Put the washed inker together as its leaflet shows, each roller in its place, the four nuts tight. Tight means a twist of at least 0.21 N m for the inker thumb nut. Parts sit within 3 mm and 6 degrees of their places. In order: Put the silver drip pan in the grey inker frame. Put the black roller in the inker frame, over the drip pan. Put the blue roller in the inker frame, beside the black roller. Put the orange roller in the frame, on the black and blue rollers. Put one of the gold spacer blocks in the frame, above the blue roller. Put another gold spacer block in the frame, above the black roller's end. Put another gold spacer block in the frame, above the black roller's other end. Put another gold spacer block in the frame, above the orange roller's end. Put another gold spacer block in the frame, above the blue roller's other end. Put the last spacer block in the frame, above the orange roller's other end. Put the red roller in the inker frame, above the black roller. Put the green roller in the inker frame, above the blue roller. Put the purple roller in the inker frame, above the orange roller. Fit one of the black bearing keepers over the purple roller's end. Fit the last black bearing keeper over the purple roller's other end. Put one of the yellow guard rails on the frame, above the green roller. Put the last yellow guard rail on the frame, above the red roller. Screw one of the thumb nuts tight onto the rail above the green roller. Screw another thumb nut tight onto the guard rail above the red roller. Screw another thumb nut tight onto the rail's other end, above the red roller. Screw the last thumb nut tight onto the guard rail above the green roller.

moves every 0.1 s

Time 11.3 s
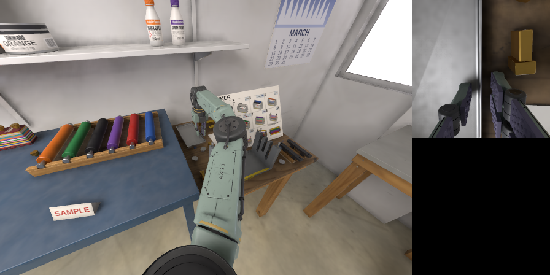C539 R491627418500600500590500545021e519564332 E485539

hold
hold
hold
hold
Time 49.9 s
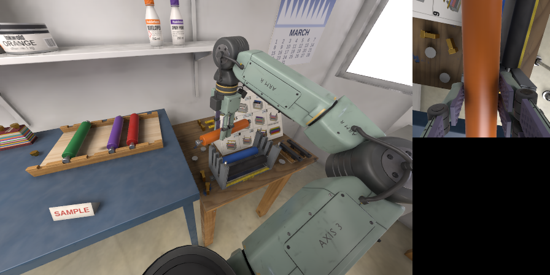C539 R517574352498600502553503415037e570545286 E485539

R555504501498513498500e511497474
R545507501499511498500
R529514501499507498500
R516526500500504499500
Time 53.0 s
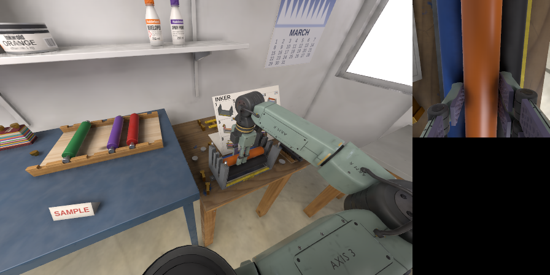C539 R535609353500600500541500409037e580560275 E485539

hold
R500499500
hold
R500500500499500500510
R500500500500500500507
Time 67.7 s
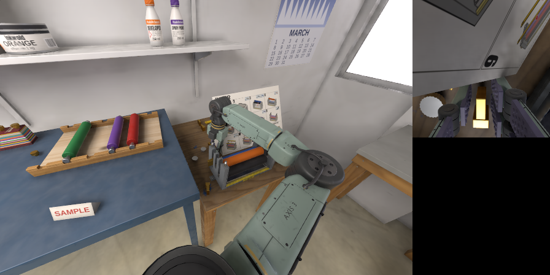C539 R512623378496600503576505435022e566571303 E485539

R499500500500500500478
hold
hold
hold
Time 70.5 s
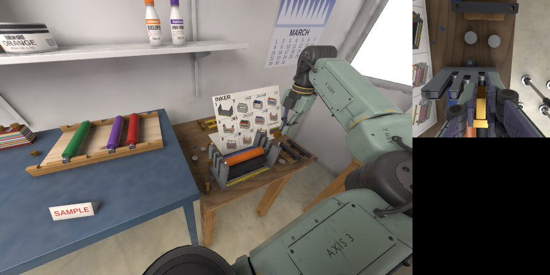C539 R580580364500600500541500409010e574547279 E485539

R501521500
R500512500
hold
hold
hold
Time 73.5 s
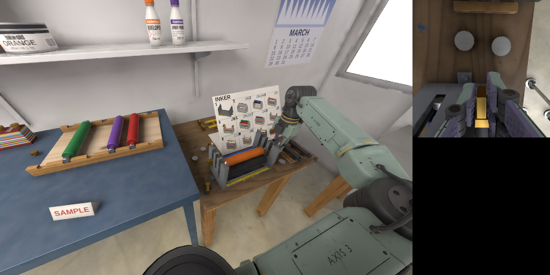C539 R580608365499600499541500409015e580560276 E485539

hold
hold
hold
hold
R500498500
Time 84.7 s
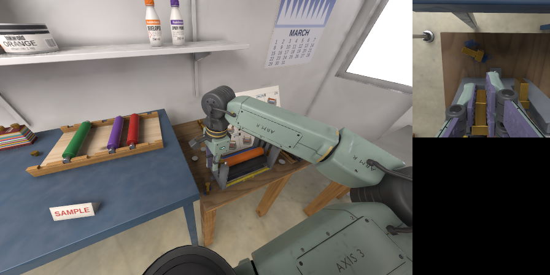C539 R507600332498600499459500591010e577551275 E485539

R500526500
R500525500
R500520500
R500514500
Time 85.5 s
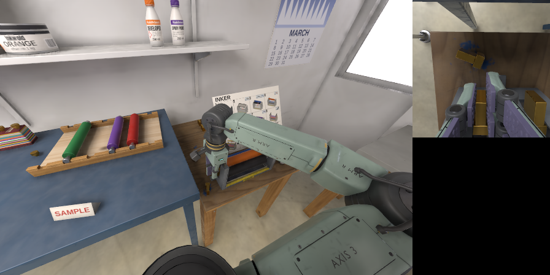C539 R507611332498600499459500591011e578556276 E485539

hold
hold
hold
R500494500
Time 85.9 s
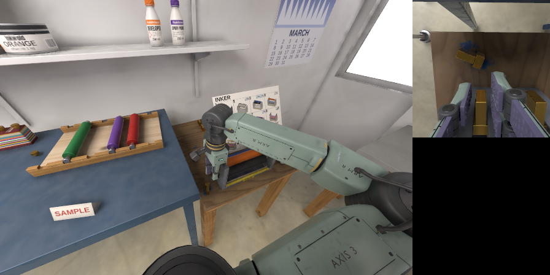C539 R507611332498600499459500591022e578556276 E485539

R500485500
R500472500
R500459500
R500450500
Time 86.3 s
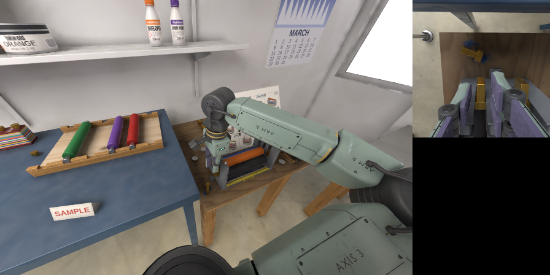C539 R507596332498600500459499591022e577551275 E485539

R500450500e491475498
R500458499500497500500
R499471497500492500500
R498484495500483500500
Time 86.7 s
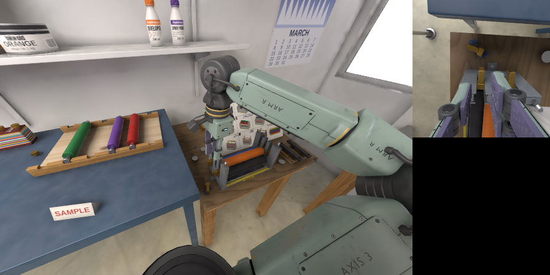C539 R507580331498600500451499587022e574544275 E485539

R496498491500474500500
R495507488501466500500e505517504
R495513487502461501500e505512497
R495514486501460501500e506505490
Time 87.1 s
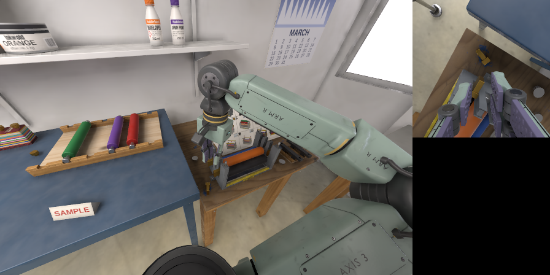C539 R505583326497600501415497552022e576549276 E485539

R495514485501460501500e505506492
R495515487501462501500e505505491
R496515489501468502500e504509495
R497520492500478501500e505515500
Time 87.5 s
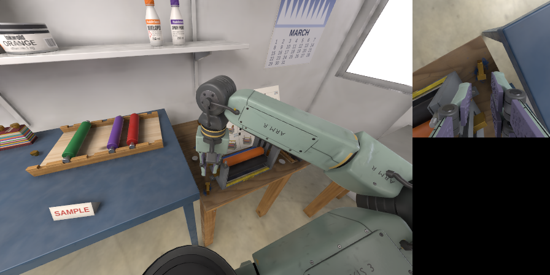C539 R503590321495600500400495503022e578552272 E485539

R499529496500488501500e506521501
R500539499500495500500e506522500
R500545499e506523499
R499542499e505520499
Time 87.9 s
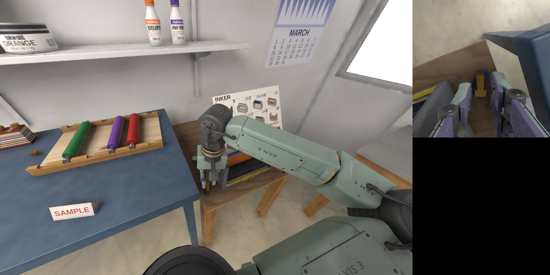C539 R503605320495600500400495495022e581561273 E485539

R500531500
R500519500
hold
hold
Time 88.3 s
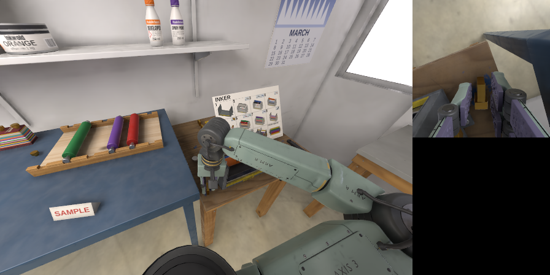C539 R503614320495600500400495495022e582566273 E485539

R500500500
hold
R501503500
R502507500500499500500
R502511501500498500500
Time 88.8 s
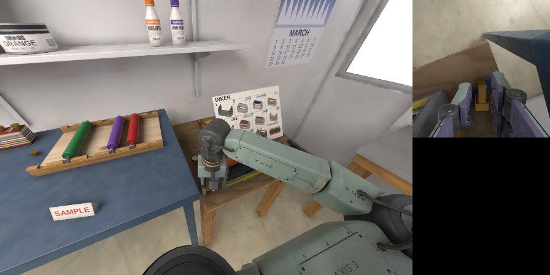C539 R503616320495600500400495495022e582567272 E485539

R501514501
R500515500
R499515499
R498513500
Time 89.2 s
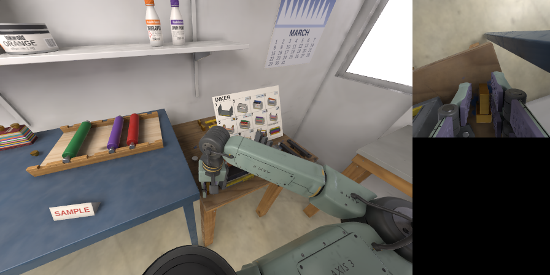C539 R503622320495600500400495494022e582570272 E485539

R497511500
R497508500
hold
R500501500
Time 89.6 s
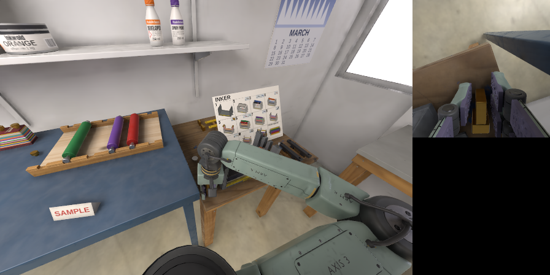C539 R502625320495600500400495494022e582571273 E485539

hold
hold
R500500500500500500478
hold
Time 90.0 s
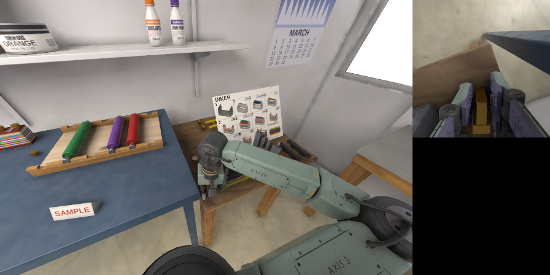C539 R502626320495600500400495494020e582572273 E485539

hold
hold
hold
hold
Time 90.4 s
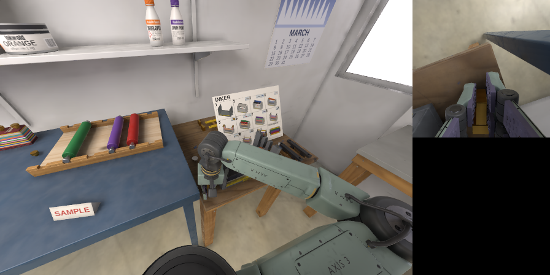C539 R502626320495600500400495494011e582572273 E485539

R500495500
R500485500
R500472500
R500459500
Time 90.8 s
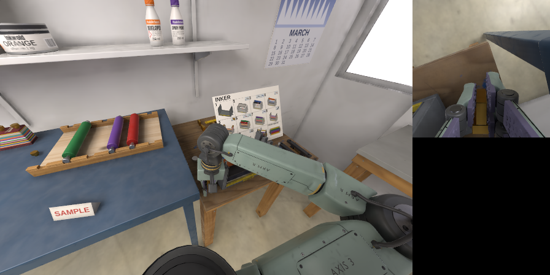C539 R502617320495600500400495494010e582568273 E485539

R500450501500502500500
R500445503499506500500
R501445507499512500500e491465501
R501449511500519499500e489462500
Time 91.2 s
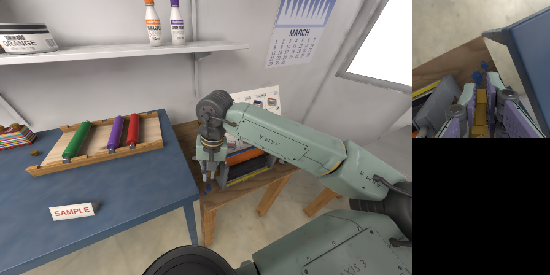C539 R503594322495600500400495507010e579556273 E485539

R501453513500523499500e487461498
R501458513500524499500
R502467514500526499500e489477504
R502479516500529499500e492490511
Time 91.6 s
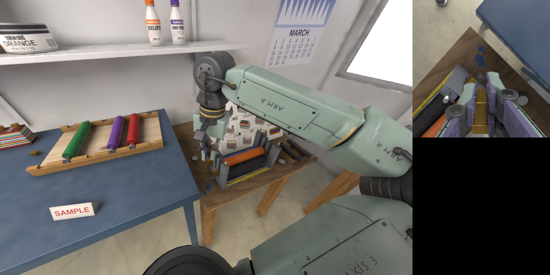C539 R503579327497600501408497538010e574542274 E485539

R502492518499533499500e494498514
R502498521499538499500e493499515
R502500520499537498500e494500515
R502502516500531499500e495501512
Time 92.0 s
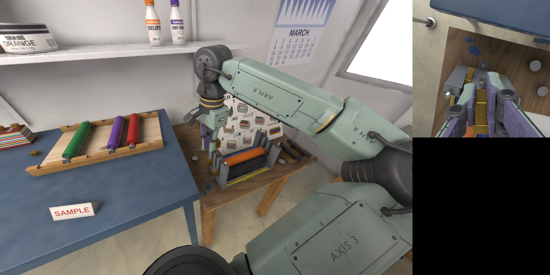C539 R504577336499600500444500583010e571541280 E485539

R501509511500522499500e499505508
R501519507500514500500
R500524503500506500500
R500523501
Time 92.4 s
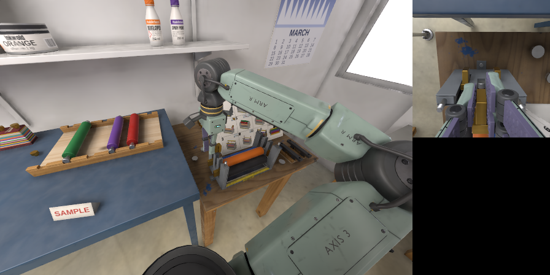C539 R504584339500600500459500591010e571544282 E485539

R500517500
hold
hold
R500499500
hold
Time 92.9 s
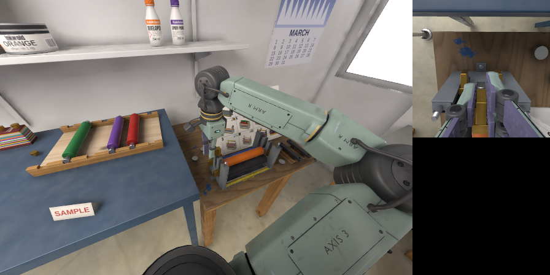C539 R504588339500600500459500591010e572546283 E485539

R500502500
R500505500
R500506500
R500505500
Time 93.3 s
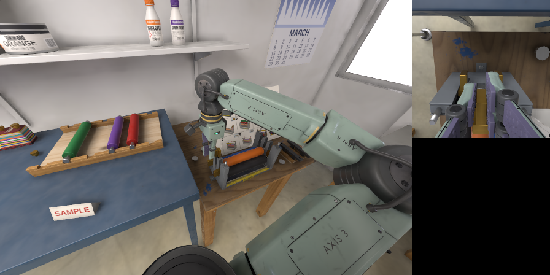C539 R504590339500600500459500591010e572547283 E485539

R500504500
R500503500
R500503500500501500500
R500503500
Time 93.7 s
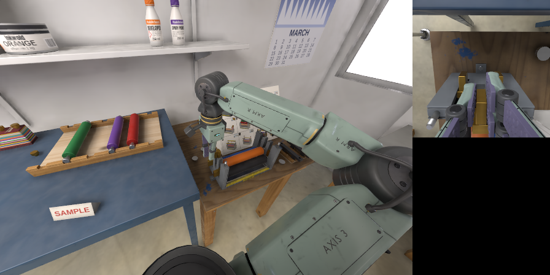C539 R504591339500600500459500591010e573548283 E485539

R500503500
hold
hold
hold
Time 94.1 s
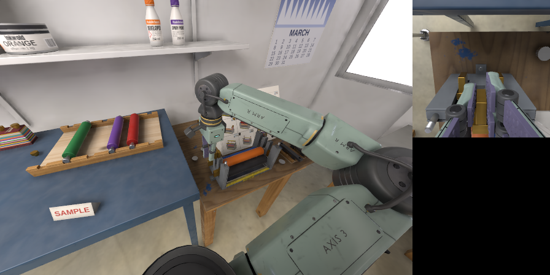C539 R504592339500600500460500592010e573548283 E485539

R500506500
R500513500
R500519500
R500521500
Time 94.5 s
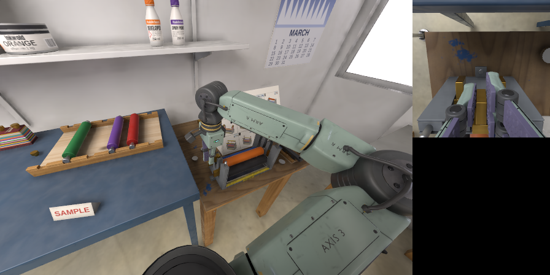C539 R504599339500600500460500592010e574551283 E485539

R501519500
R500514500
R500507500
hold
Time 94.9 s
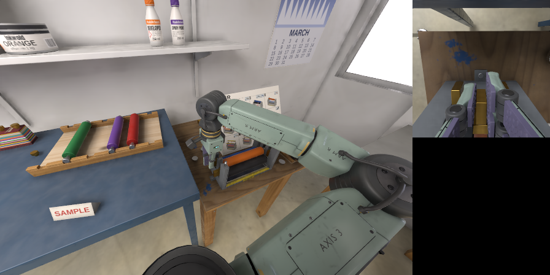C539 R504604339500600500460500592010e574554283 E485539

hold
R500500499500500500515
hold
R500499500
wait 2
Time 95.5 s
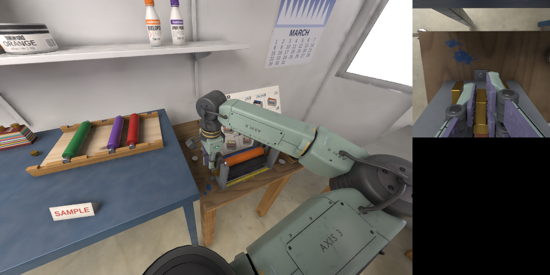C539 R504604339500600500460500592011e574554283 E485539

hold
hold
hold
R500499500
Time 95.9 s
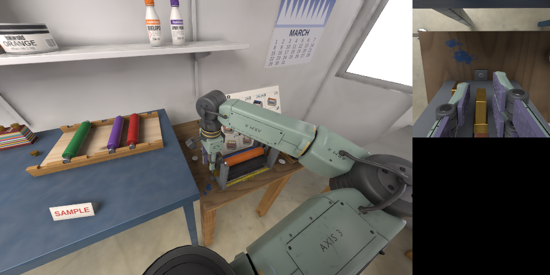C539 R504604339500600500460500592026e574553283 E485539

R500492500
R500482500
R500470500
R500461500
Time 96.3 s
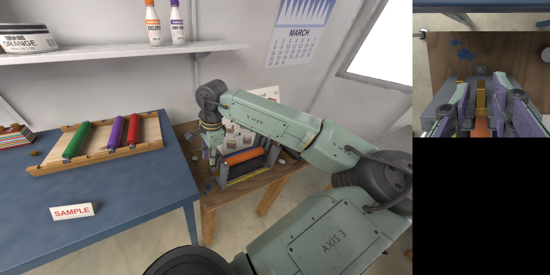C539 R504596339500600500460500592026e574550283 E485539

R499457500
R496459500500502500500
R488468501500507500500
R480479501500511500500e486484511
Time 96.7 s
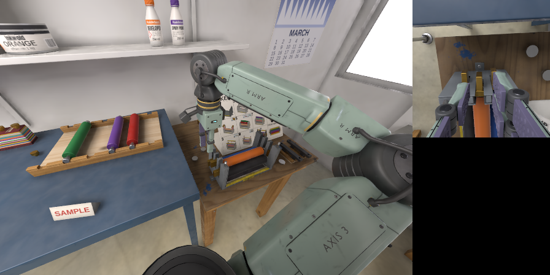C539 R501579339500600500466500594026e570542284 E485539

R479487501500511499500e487494517
R482492501500509500500e490497515
R490496501500505500500e495498507
R496499500500502500500
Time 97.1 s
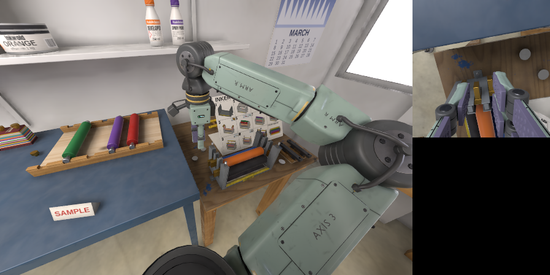C539 R495575339500600500477500597026e565539289 E485539

hold
R500500500
hold
Re501508505
Re502514509
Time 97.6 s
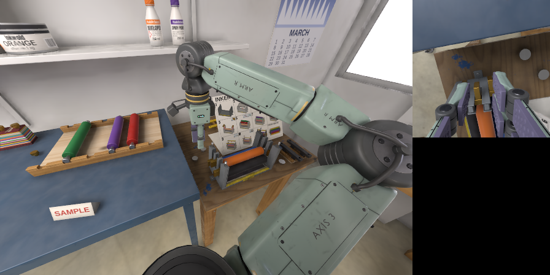C539 R495575339500600500477500597026e565541290 E485539

hold
hold
hold
B501499499
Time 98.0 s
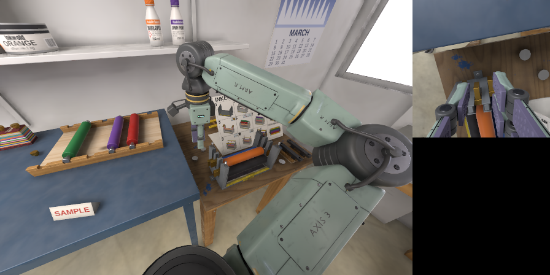C539 R495575339500600500477500597026e566543291 E485539

B509493494
B521484487
B533475479
B541469474
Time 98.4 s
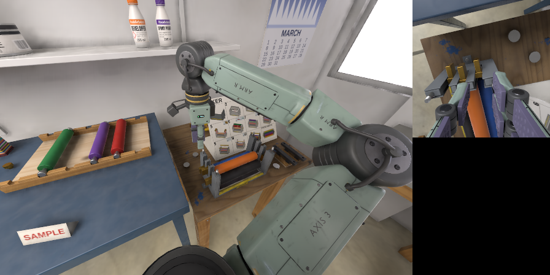C539 R495575339500600500477500597026e564543289 E485539

B545466472
B544467473
B539470475
B530477480
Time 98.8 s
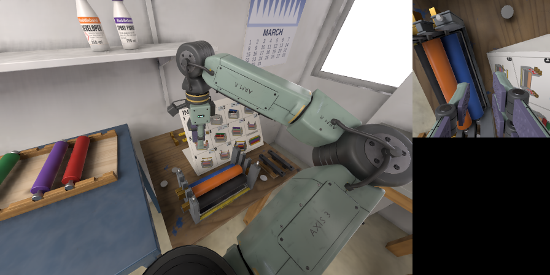C539 R495576339500600500477500597026e564543289 E485540

B519485487
hold
hold
hold
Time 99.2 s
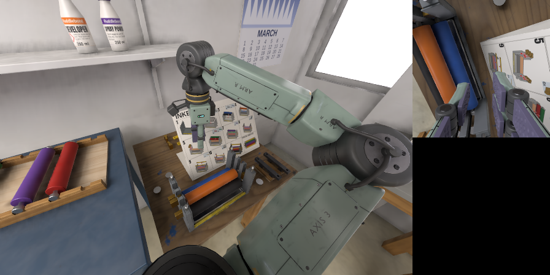C539 R495575339500600500477500597026e566543292 E485539

hold
hold
hold
hold
hold
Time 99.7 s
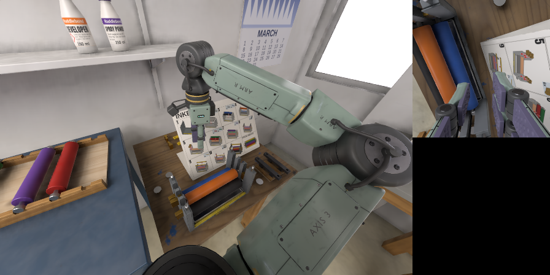C539 R495575339500600500477500597026e565543291 E485539

R491500502500504500500
R480501504500509500500
R468505507500513499500
R460509510501517499500
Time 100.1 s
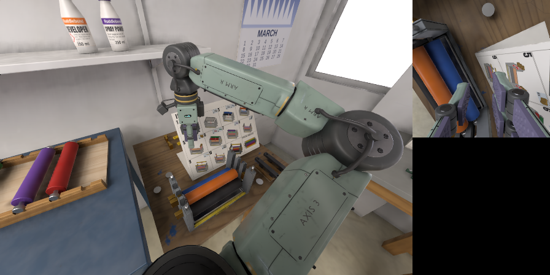C539 R487576341501600500488500599026e561539295 E485539

R455514511501520500500e471497531
R454516512501521500500e470505535
R455519516501521500500e468512537
R456520518502521500500e465509533
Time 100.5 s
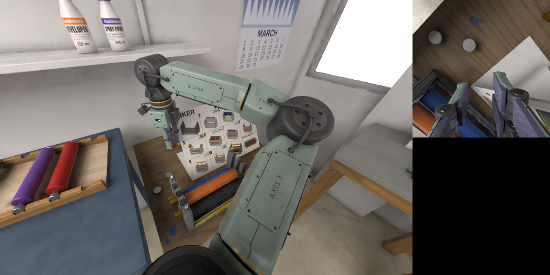C539 R465584347502600500522499598026e547539309 E485539

R461521523502519500500
R464522529502519500500
R470523535502519500500
R476523539501518501500
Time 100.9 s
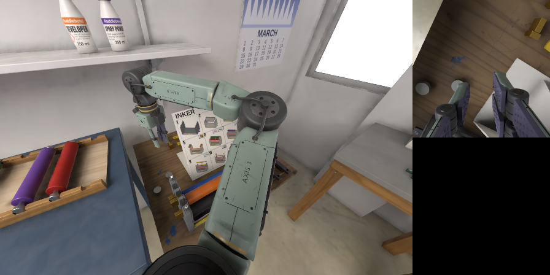C539 R451593360504600501549497587026e531541320 E485539

R483522544501518502500
R488520547502519502500
R491515549502520502500
R493509550501520502500
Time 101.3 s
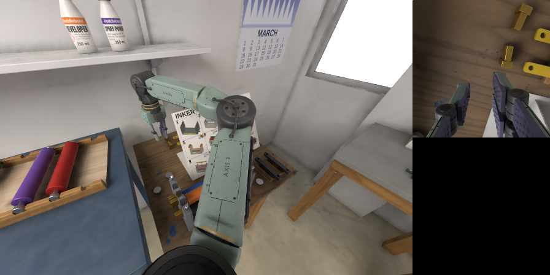C539 R445601380502600501572498570026e519546327 E485539

R496506549500519501500
R498504546501517501500
R499503537501513501500
R501502525501509501500
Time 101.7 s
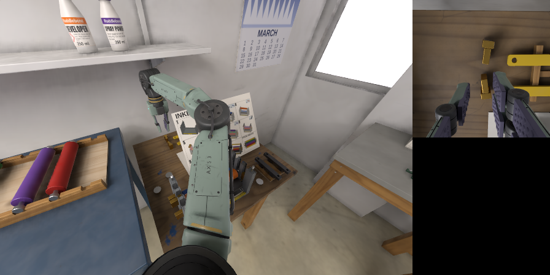C539 R444603397501600499585500552026e505551331 E485539

R501501513
R501501505
R501500501
hold
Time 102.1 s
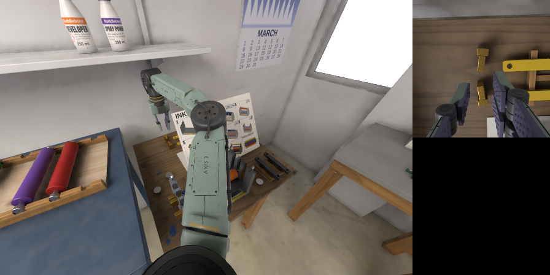C539 R444603399500600500587500550026e503552332 E485539

hold
Re498491498
Re496482494
Re494479493
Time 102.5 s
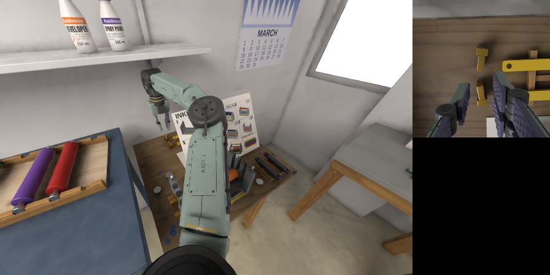C539 R444603399500600500587500550026e502548331 E485539

Re492480493
Re491480492
Re490481492
Re489482492
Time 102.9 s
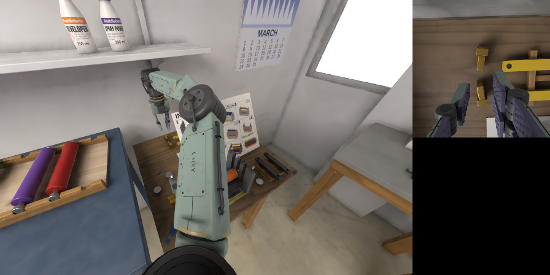C539 R444603399500600500587500550026e499540327 E485539

Re488484492
Re489487493
hold
hold
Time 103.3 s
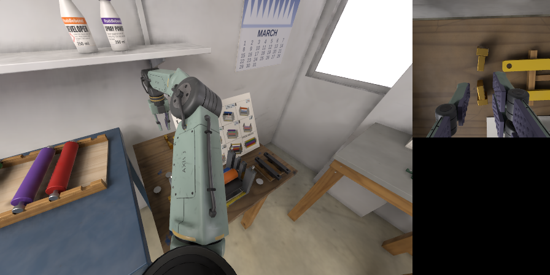C539 R444603399500600500587500550026e495535325 E485539

hold
R501539500e513521511
R500571500e523544521
R500562500e520541517
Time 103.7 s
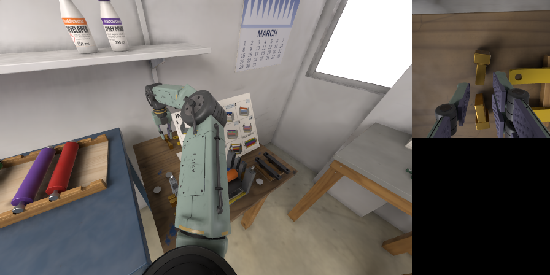C539 R444621399500600500587500550026e499544329 E485539

R499529500e510521507
R500507498e505507502
hold
hold
